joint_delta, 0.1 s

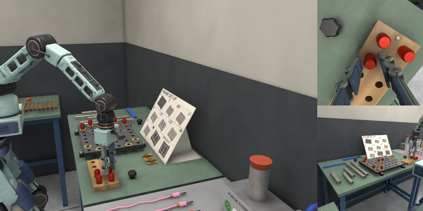R joints 50 53 4 79 -5 48 3, 431 -433 861, 0 0 -100, -74 -68 0, 34. Torso joints 390. Base. Camera 215 -1489 1454, 37 88 -29, 92 -39 -1

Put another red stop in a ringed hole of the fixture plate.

R509502515501483498511500
